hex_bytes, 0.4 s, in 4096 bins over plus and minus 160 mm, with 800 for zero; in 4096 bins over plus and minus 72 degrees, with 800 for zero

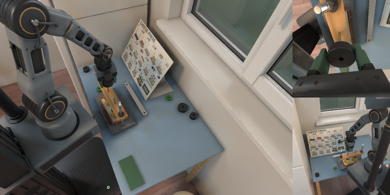R -169 731 624, 0 100 0, 89 0 45, 58. Base. Camera 965, 2 81 59, 100 -3 0

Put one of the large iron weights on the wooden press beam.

8607CA84180A7FE7CF7E4800800800
